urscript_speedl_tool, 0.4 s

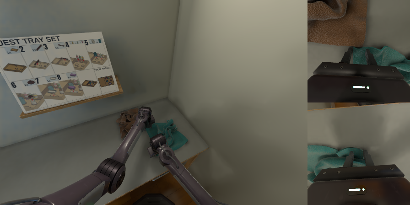R 21 701 265, 0 99 12, -90 6 -44, 32. L -48 701 454, 2 100 7, 91 -5 40, 42. Base. Head 0 43. Camera 1515, 0 68 73, 100 0 0

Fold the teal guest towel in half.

speedl(in_tool([-0.002, 0.000, -0.004, 0.00, 0.02, 0.00]), a=5) # right
rq_move(189) # right
speedl(in_tool([0.002, 0.001, -0.006, -0.02, 0.00, 0.00]), a=5) # left
rq_move(202) # left
set_base([0.000, 0.000, 0.000])
set_head([0.00, 0.00])
